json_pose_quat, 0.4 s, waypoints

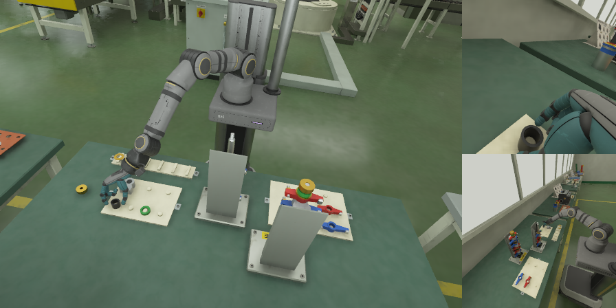R 633 -300 25, 45 11 -89, 27 -96 1, 25, tips 13 14 104, 13 65 105, 6 37 63. Base. Camera 1080 92 721, -75 -6 -66, -17 98 10
{"arm": {"position": [0.633, -0.300, 0.025], "rotation": [0.025, -0.962, -0.132, -0.238], "gripper": 0.025, "thumb": [0.013, 0.014, 0.104], "index": [0.013, 0.065, 0.105], "middle": [0.006, 0.037, 0.063]}, "base": [0.000, 0.000, 0.000]}

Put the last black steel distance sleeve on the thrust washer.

{"arm": {"position": [0.634, -0.300, 0.023], "rotation": [0.025, -0.962, -0.132, -0.239], "gripper": 0.020, "thumb": [0.013, 0.018, 0.104], "index": [0.013, 0.060, 0.105], "middle": [0.005, 0.036, 0.063]}}
